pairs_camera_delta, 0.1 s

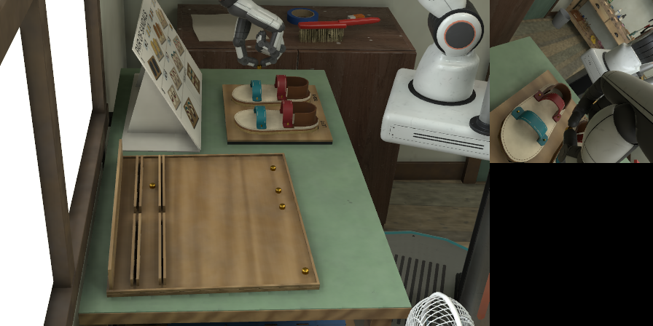R 39 -246 1877, -1 94 35, 97 -8 23, 0, tips 25 52 155, 26 80 157, 9 64 89, -14 61 79, -31 59 72. Base. Camera 923, 4 -84 -54

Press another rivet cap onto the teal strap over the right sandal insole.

position x=-7 y=-12 z=+58 rotation rx=+0.6 ry=+3.0 rz=+1.8 thumb thumb_x=+1 thumb_y=+8 thumb_z=-3 index index_x=+1 index_y=-7 index_z=-3 middle middle_x=+0 middle_y=+0 middle_z=+0 ring ring_x=+0 ring_y=+0 ring_z=+0 little little_x=+1 little_y=+0 little_z=+0 | base forward=+0 left=+0 turn_left=+0.0
